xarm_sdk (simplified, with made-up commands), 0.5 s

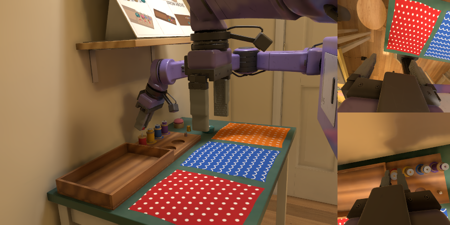R 675 -84 100, 49 -9 -87, -17 -99 0, 20. L 360 250 232, 0 0 -100, -17 -99 0, 94. Base. Camera 252 758 373, 34 -91 -24, -94 -34 -5
right.set_servo_cartesian([674.7, -84.3, 99.8, 179.7, -29.7, -9.4])
right.set_gripper_position(184)
left.set_servo_cartesian([359.9, 249.9, 231.5, -179.8, 0.0, -9.5])
left.set_gripper_position(850)
base.move(0.0, 0.0, 0.0)

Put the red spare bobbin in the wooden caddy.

right.set_servo_cartesian([677.1, -83.5, 98.2, 179.8, -29.8, -9.4])
right.set_gripper_position(156)
left.set_servo_cartesian([359.7, 249.8, 231.6, -179.8, 0.0, -9.5])
base.move(-0.2, 0.0, 0.0)
